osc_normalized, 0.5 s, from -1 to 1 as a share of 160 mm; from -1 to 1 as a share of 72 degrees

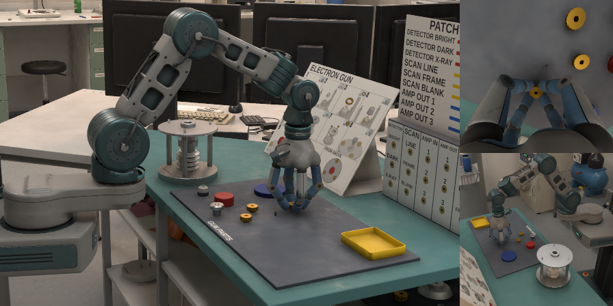R 626 86 30, -1 0 -100, -4 100 0, 20, tips 0 -20 156, 19 0 156, 0 19 157, -20 0 156. Base. Camera 217 -1446 625, 16 94 -29, 99 -16 2

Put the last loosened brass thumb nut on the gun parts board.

[-0.001, 0.001, -0.018, 0.000, 0.000, 0.000, 0.93, 0.000, -0.018, 0.006, 0.037, 0.000, 0.019, 0.000, 0.037, 0.019, -0.028, -0.003, 0.012, 0.000, 0.000, 0.000]
